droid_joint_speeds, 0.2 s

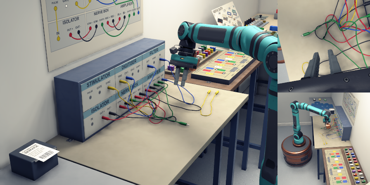R joints 18 -2 100 18 92 59, 594 -99 146, -7 35 -93, 98 21 1, 22. Camera -421 1144 760, 66 -65 -38, -70 -71 -2

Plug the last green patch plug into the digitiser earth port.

[-0.33, -0.08, 0.11, -0.48, 0.26, -1.61, 0.80]
